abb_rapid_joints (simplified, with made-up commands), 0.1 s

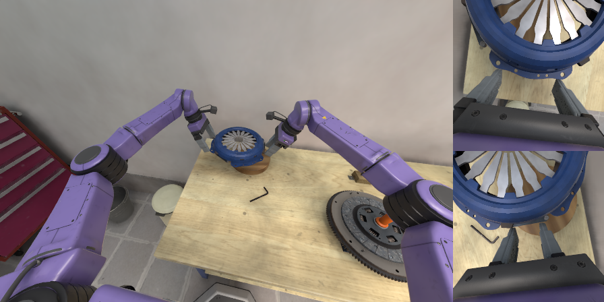R joints 94 25 95 64 77 94 -78, 642 -75 988, 8 40 -91, 100 -5 7, 41. L joints 92 33 97 57 74 107 -100, 647 192 984, 0 -40 -92, -100 1 0, 94. Torso joints 705. Base. Camera 137 16 1426, 72 14 -68, 19 -98 0
T_ROB_R: MoveAbsJ [93.7,25.2,94.7,63.9,77.2,93.8,-77.6], v10, fine, tool0;
T_ROB_R: g_MoveTo 40.5;
T_ROB_L: MoveAbsJ [92.0,33.4,97.3,57.2,74.4,106.8,-99.7], v10, fine, tool0;
T_ROB_L: g_MoveTo 93.7;
Set_torso [704.5];
Set_base [0.0,0.0,0.0];

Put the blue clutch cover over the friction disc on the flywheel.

T_ROB_R: MoveAbsJ [93.8,26.5,98.8,77.4,75.5,92.8,-63.2], v600, fine, tool0;
T_ROB_R: g_MoveTo 40.3;
T_ROB_L: MoveAbsJ [92.3,44.7,100.8,71.6,75.4,109.6,-98.7], v600, fine, tool0;
T_ROB_L: g_MoveTo 93.6;
Set_torso [705.9];
Set_base [-0.1,0.0,0.0];
